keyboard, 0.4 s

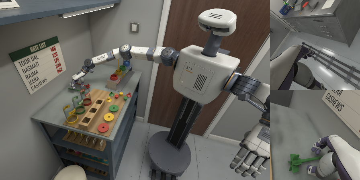R -431 694 898, -8 98 -19, -83 -17 -53, 40, tips 15 19 125, 24 75 125, 7 74 126, -10 40 66, -21 39 60. L 405 447 235, 0 100 0, 70 0 72, 96, tips 15 12 123, 21 -106 124, 4 -106 125, -13 -107 122, -28 -104 102. Base. Camera 1589, 4 61 79, 100 -7 0

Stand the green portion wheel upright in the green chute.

R> a2 f19 s3 x14 thumb 0 8 0 index 0 -7 -1 middle 0 -9 0
